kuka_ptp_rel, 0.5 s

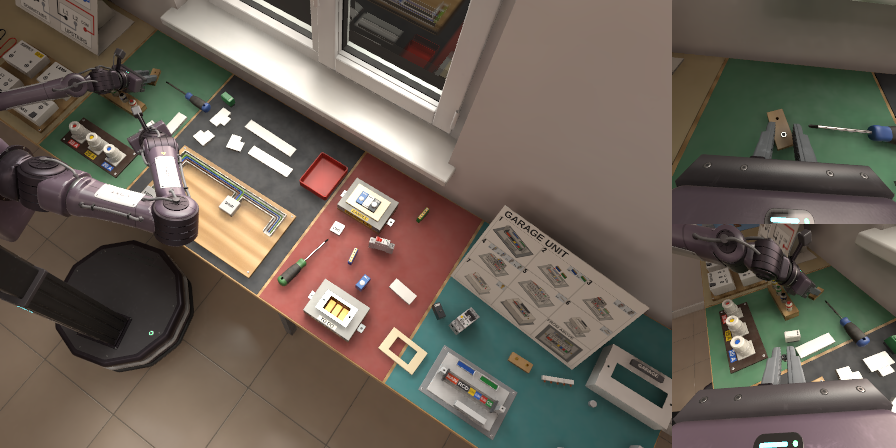R joints 52 88 -83 130 -19 -1 -117, 415 -176 167, 44 62 -65, 82 -58 0, 8. L joints 40 12 -63 63 -4 -39 -124, 681 -5 35, 73 -19 -66, -25 -97 0, 24. Torso joints 807. Base. Camera -200 -992 1508, 36 12 -92, 33 -94 1

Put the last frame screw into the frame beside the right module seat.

R: GRIP(5.5)
L: PTP_REL {A1 0.06, A2 -0.30, A3 -0.21, A4 -0.90, A5 0.18, A6 0.54, A7 -0.03}
L: GRIP(20.1)
